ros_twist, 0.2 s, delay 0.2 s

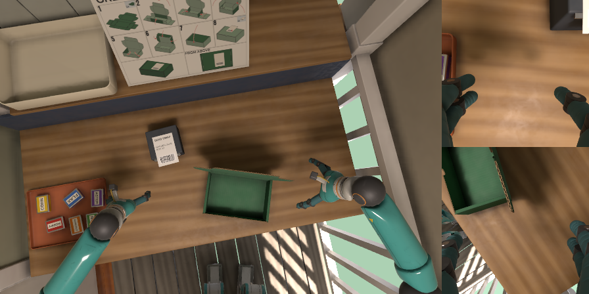R 618 -192 215, 8 29 -95, 94 -35 -3, 126, tips 0 -75 145, 12 74 146, -12 74 147. L 559 396 111, 29 2 -96, 20 -98 4, 97, tips 0 58 146, 12 -57 147, -12 -56 147. Base. Camera 601 95 1089, 14 -1 -99, 2 -100 1

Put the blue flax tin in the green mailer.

right_twist: {linear: {x: 0.000, y: 0.000, z: 0.000}, angular: {x: 0.00, y: 0.00, z: 0.00}}
right_gripper: {position: 0.126}
right_thumb: {thumb_x: 0.000, thumb_y: 0.000, thumb_z: 0.000}
right_index: {index_x: 0.000, index_y: 0.000, index_z: 0.000}
right_middle: {middle_x: 0.000, middle_y: 0.000, middle_z: 0.000}
left_twist: {linear: {x: -0.028, y: 0.278, z: -0.039}, angular: {x: 0.07, y: 0.03, z: 0.56}}
left_gripper: {position: 0.089}
left_thumb: {thumb_x: 0.000, thumb_y: 0.000, thumb_z: -0.002}
left_index: {index_x: 0.000, index_y: -0.018, index_z: 0.000}
left_middle: {middle_x: 0.000, middle_y: -0.019, middle_z: 0.000}
cmd_vel: {linear: {x: 0.000, y: 0.000}, angular: {z: 0.00}}
